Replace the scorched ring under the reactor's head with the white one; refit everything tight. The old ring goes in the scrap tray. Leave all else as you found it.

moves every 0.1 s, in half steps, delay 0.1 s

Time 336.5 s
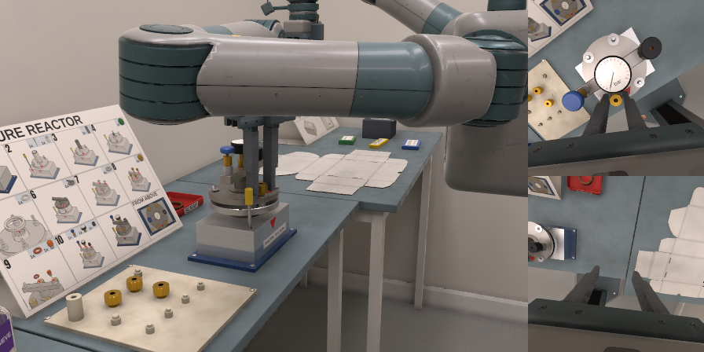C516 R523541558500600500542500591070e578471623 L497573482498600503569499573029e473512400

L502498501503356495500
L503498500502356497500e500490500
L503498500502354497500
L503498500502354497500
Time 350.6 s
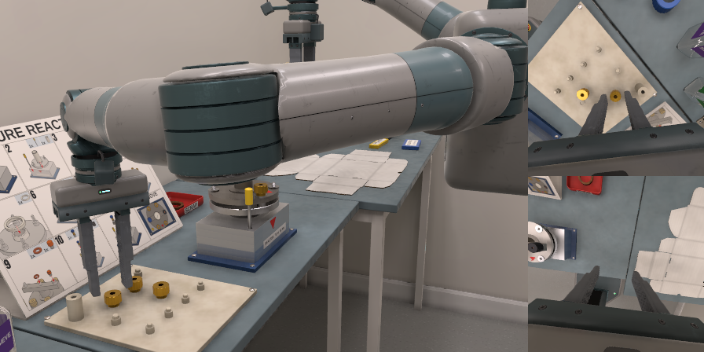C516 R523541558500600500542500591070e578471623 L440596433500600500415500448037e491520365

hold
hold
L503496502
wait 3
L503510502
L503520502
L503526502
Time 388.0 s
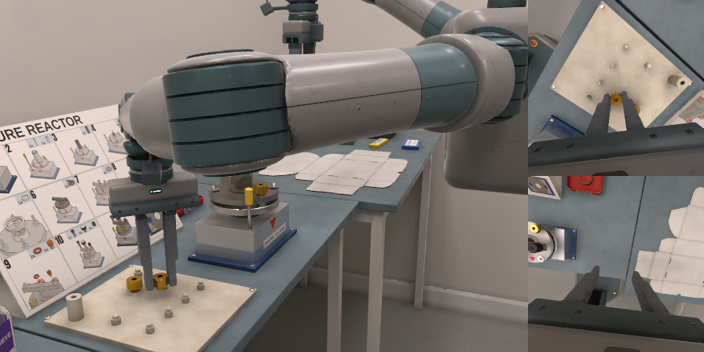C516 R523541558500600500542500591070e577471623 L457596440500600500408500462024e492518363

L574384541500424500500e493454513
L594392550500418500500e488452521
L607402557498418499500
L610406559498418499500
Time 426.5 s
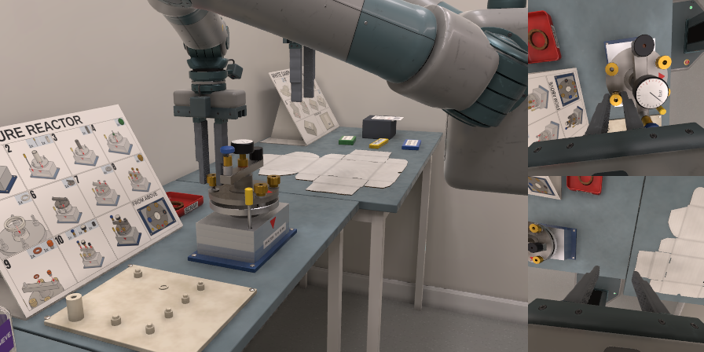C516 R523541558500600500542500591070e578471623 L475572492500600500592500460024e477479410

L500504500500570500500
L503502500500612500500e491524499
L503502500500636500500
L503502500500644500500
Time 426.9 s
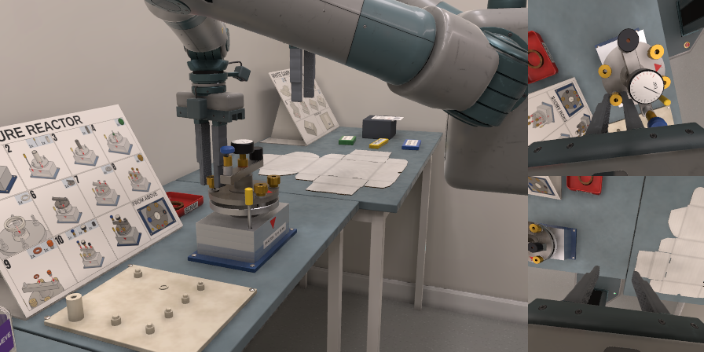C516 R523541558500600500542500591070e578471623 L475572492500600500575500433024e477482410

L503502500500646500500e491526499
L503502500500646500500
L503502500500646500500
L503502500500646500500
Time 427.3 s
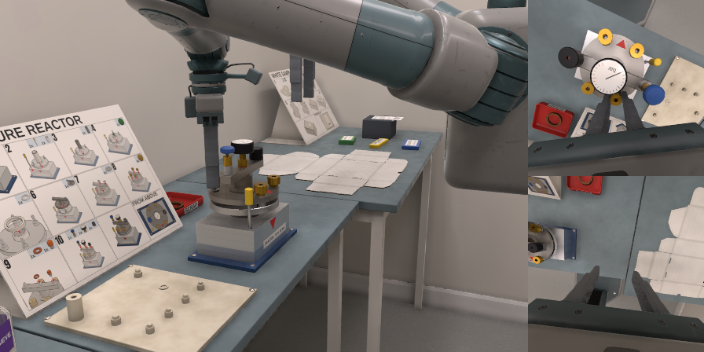C516 R523541558500600500542500591070e577471623 L475572492500600500499500400024e475486409

L503502500500646500500e493524503
L503500500500646500500
L503500500500646500500
L503500500500646500500e494522501
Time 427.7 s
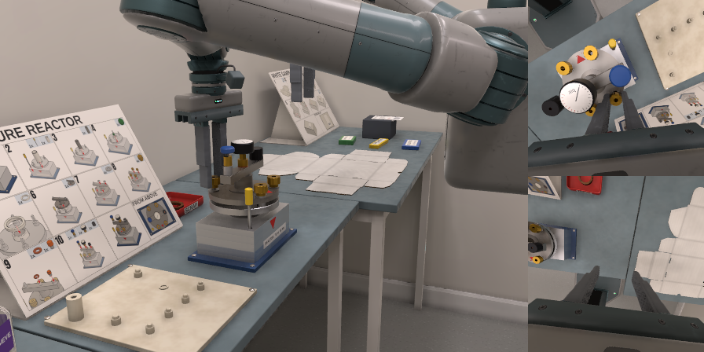C516 R523541558500600500542500591070e577471623 L475572492500600500424500435024e474489408

L503500500500646500500
L503500500500646500500
L504500498501646498500e496518499
L504500498501646498500
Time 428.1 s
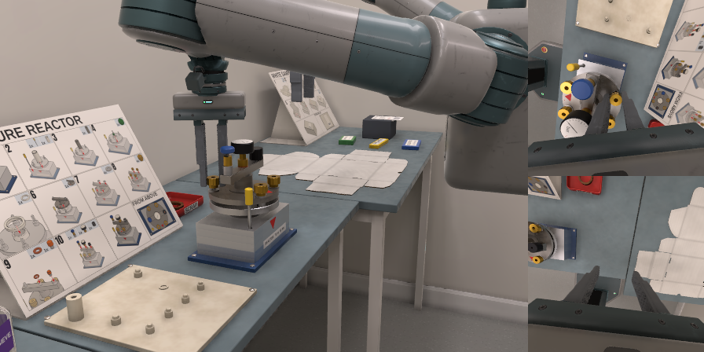C516 R523541558500600500542500591070e578471623 L475572492500600500401500515024e473493408

L504500498501646498500
L504500498501644498500
L504500498501644498500e496522499
L504500498502644497500
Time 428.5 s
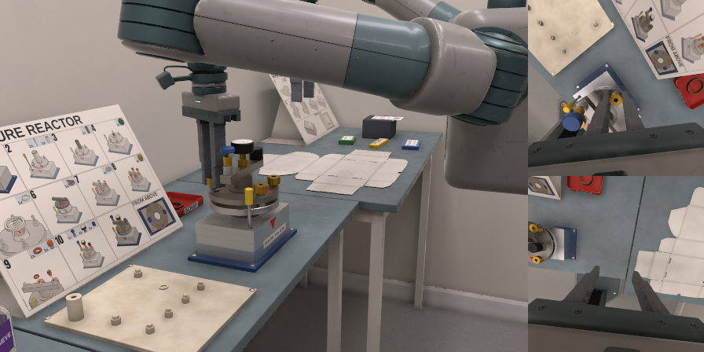C516 R523541558500600500542500591070e578471623 L475572492501600500447500585024e473496407

L504500498502646497500
L504500498502646497500e496522499
L501500498504646498500
L501500498504644498500e497516500
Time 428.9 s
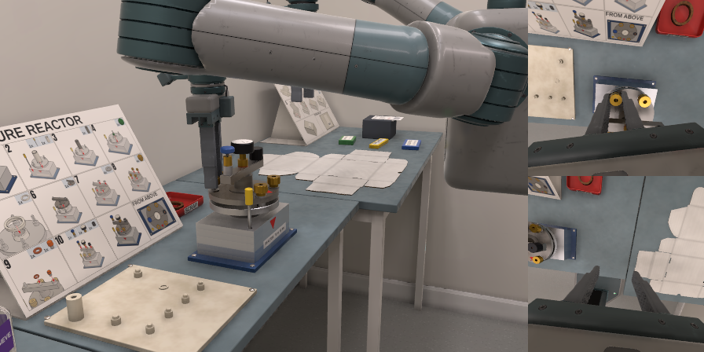C516 R523541558500600500542500591070e578471623 L475573492502600500529499596024e472500407

L501500498505644496500
L501500498505618496500
L503498500504574498500
hold
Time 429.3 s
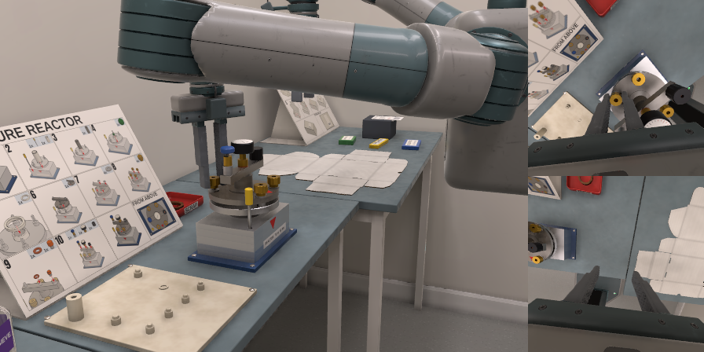C516 R523541558500600500542500591070e578471623 L475573492503600499590498544024e472502407

hold
hold
hold
L503498500501452498510e501494498
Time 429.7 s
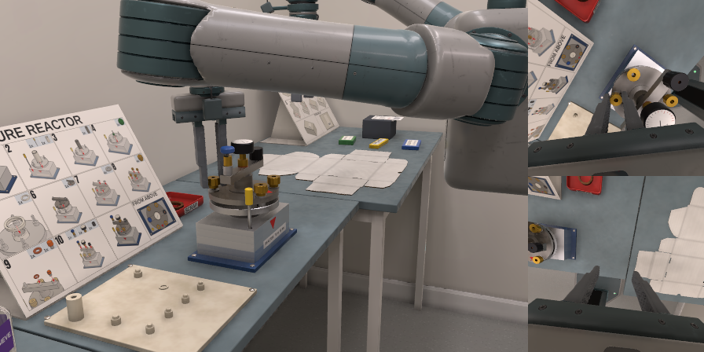C516 R523541558500600500542500591070e578471623 L475573492503600499595498530024e472503407

L503498500500406497505
L502498501498370499500
L502498501496360499500e501488506
L502498501496356499500
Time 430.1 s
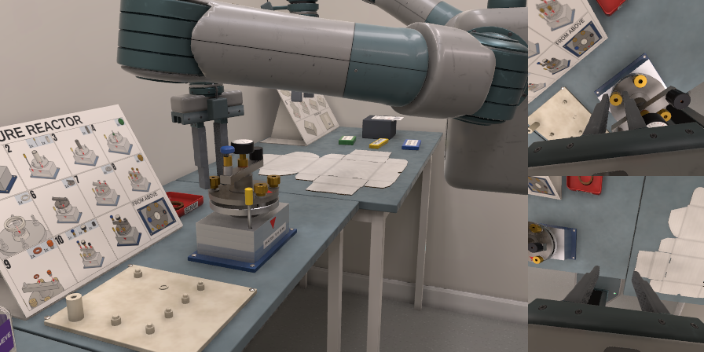C516 R523541558500600500542500591070e577471623 L475573492503600500574497567029e472501407

L502498501496354499500e503478502
L503498500496354499500
L503498500496356499500
L503498500496356499500e502484504
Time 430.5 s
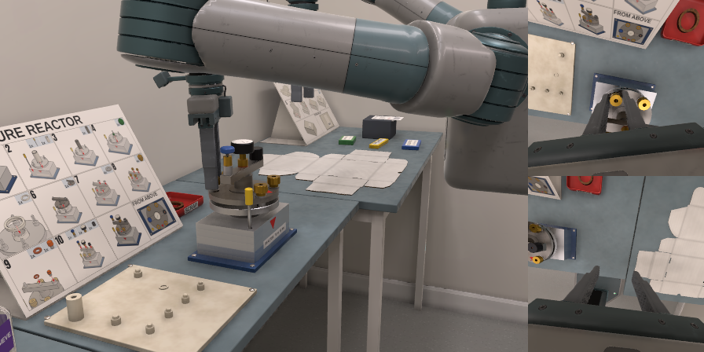C516 R523541558500600500542500591070e577471623 L475573492503600500498500600029e473498407

L500498500496356499500
L500496500496356499500
L501498498496356499500e504480505
L503498500494356501500
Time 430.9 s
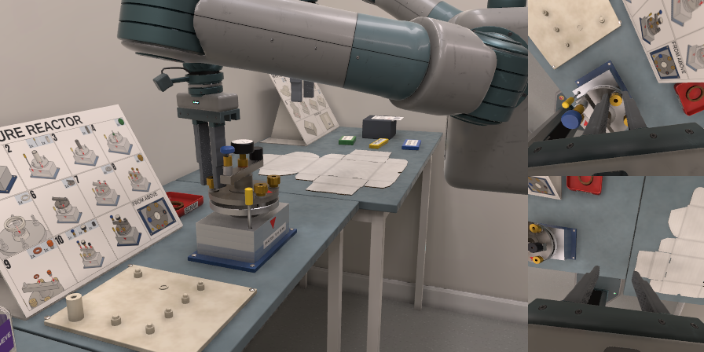C516 R523541558500600500542500591070e577471623 L475573492504600500423503564029e473495407

L503498500494356501500
L503498500496354499500e504482508
L503498500496354499500
L503498500496354499500e505476506
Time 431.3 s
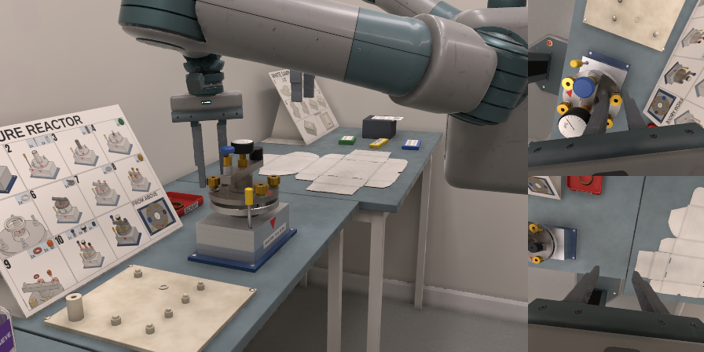C516 R523541558500600500542500591070e577471623 L475573492504600500401504484029e474492408

L503498500496356499500
L503498500494356501500
L501498498494356501500e506476509
L501498498494356501500
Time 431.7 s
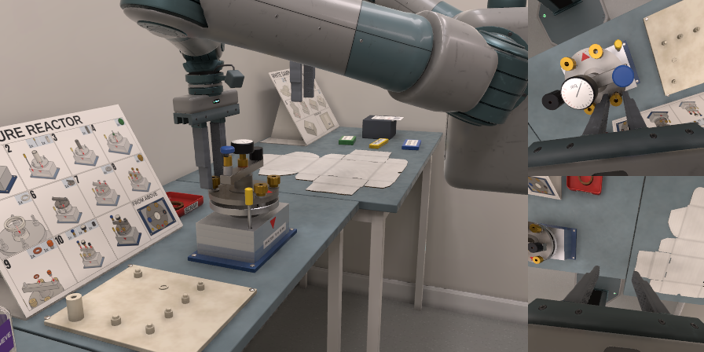C516 R523541558500600500542500591070e577471623 L475573492504600501447502415029e475488408

L502498501496356499500
L503498500496356499500e508472513
L503498500496356499500
L501498498496362499500
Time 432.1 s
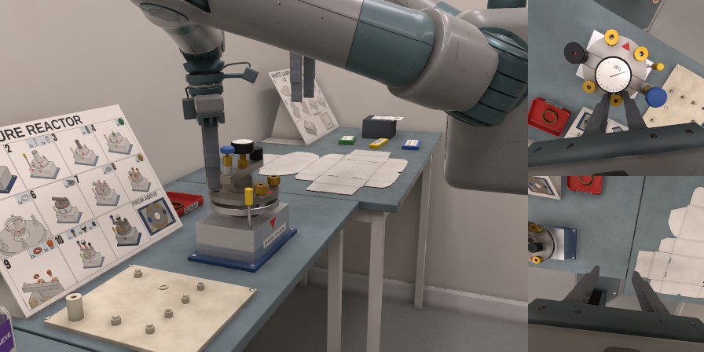C516 R523541558500600500542500591070e577471623 L475573492504600501529499404029e476483409

L501498498497432500500
L503498500500524500471
L503498500503598500500e493520500
L503498500504632501500
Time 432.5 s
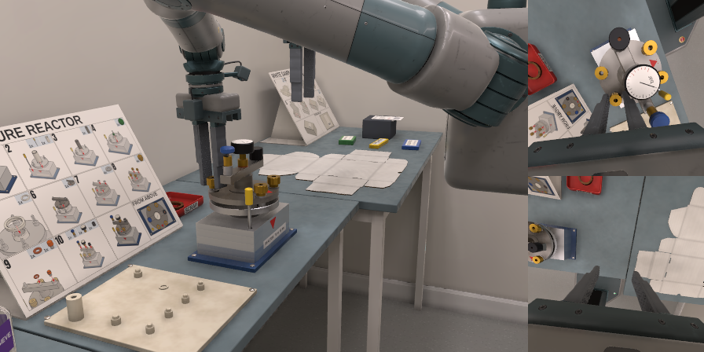C516 R523541558500600500542500591070e578471623 L475573492503600500569498428029e477480410

L501498498504642501500
L501498498506644502500e491528496
L501498498506644502500
L501498498507644500500
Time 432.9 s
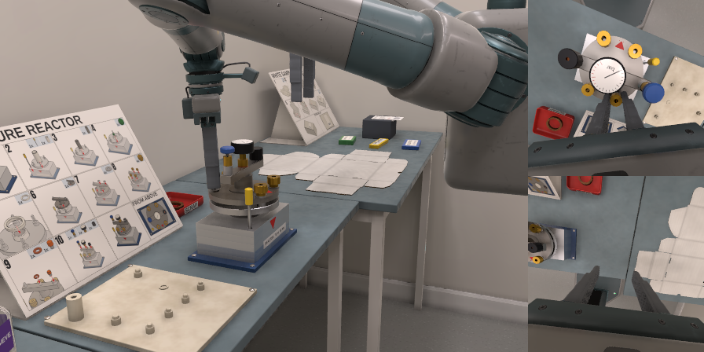C516 R523541558500600500542500591070e578471623 L475573492504600500497500400024e476485409

L501498498507646500500e493530493
L502498501507646500500
L502498501507644497500
L502498501507644497500e493526495
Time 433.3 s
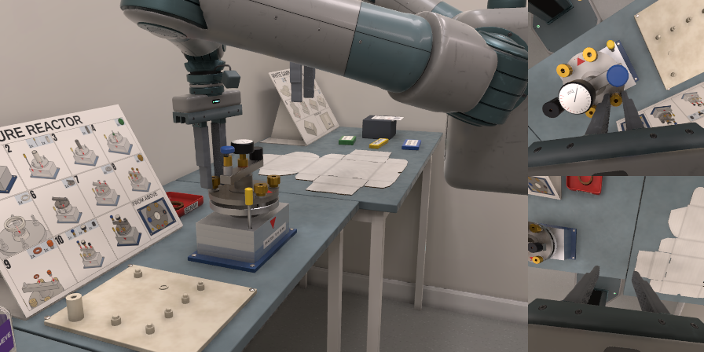C516 R523541558500600500542500591070e578471623 L475573492503600499422502437024e474489409

L502498501507644497500
L503498500507644497500
L503498500507644497500e495524497
L503498500506646499500
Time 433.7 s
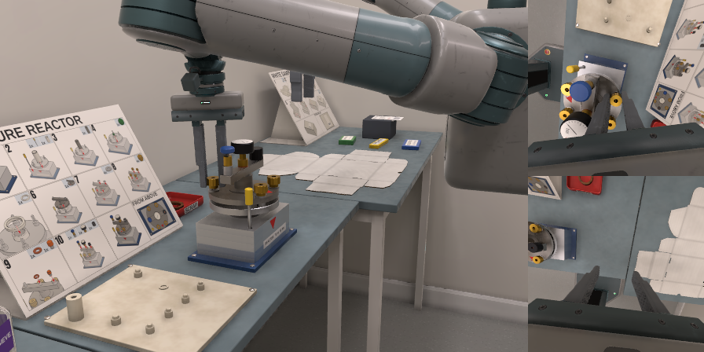C516 R523541558500600500542500591070e577471623 L475573492502600500402502517024e474493408

L503498500506646499500
L503498500504646498500e494524501
L503498500506644499500
L503498500504644501500e496518502
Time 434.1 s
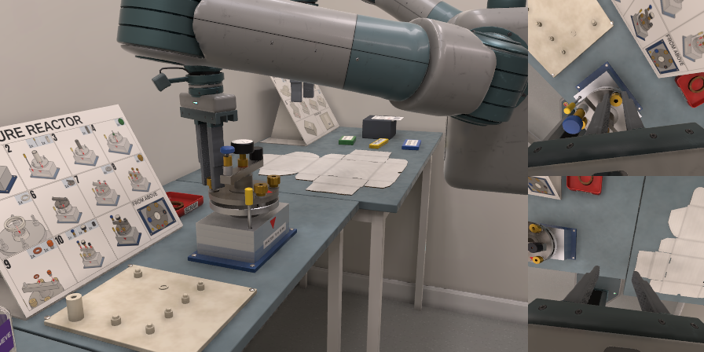C516 R523541558500600500542500591070e578471623 L475573492503600500449501586024e473497407

L503498500504644501500
L503498500504646501500e496516502
L503500500507646500500
L503500500507646500500
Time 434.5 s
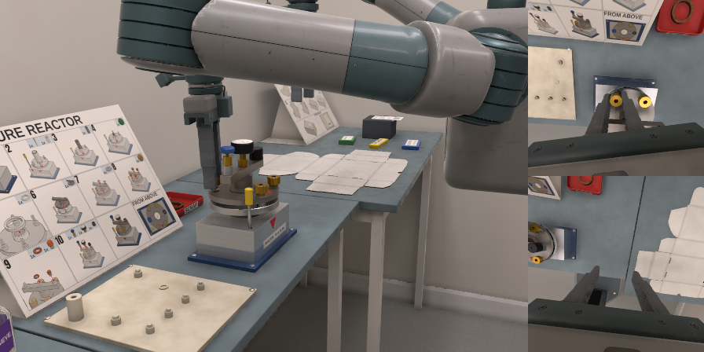C516 R523541558500600500542500591070e578471623 L475573492503600499521500598024e472500408

L503500500508644499500
L504500498506614499500e495540497
L504498498504568498500
hold
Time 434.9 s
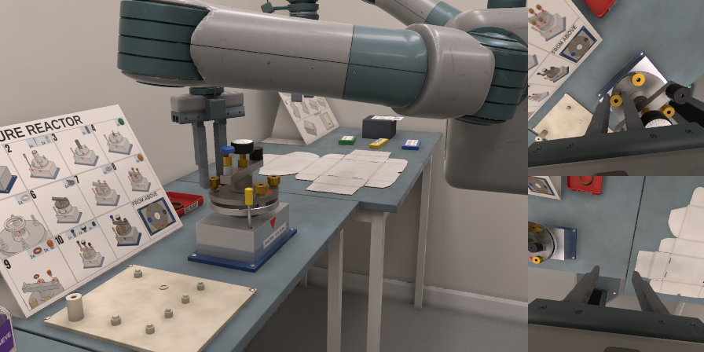C516 R523541558500600500542500591070e578471623 L475573492502600500591498542024e472504407

hold
hold
hold
L504498498500452497510
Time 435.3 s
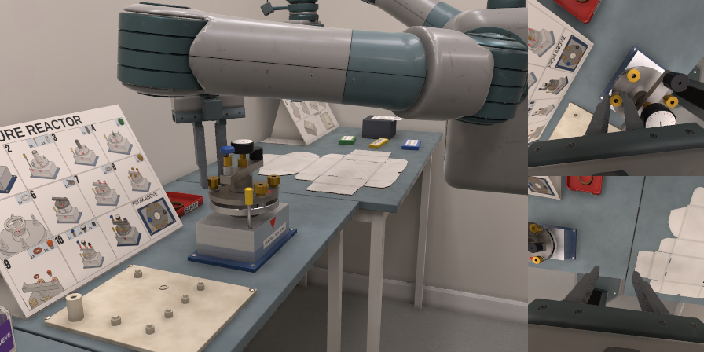C516 R523541558500600500542500591070e578471623 L475573492502600500595498530024e471506407

L504498498500404497505
L503498500497368498500
L501498498496358499500e501488506
L502500501496356499500
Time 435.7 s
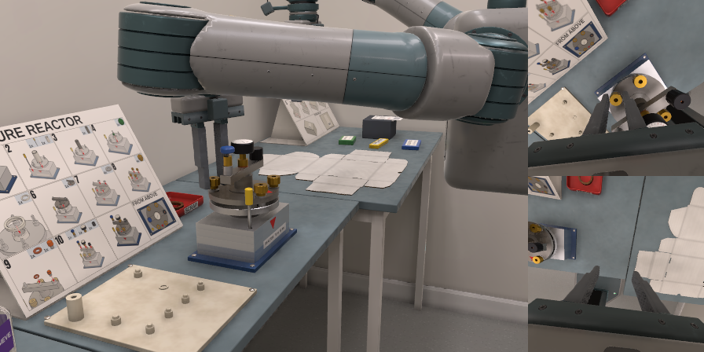C516 R523541558500600500542500591070e578471623 L475573492503600500574497567029e471505407

L502500501496356499500
L503498500496356499500e502486501
L501496498496356499500
L503498500496356499500
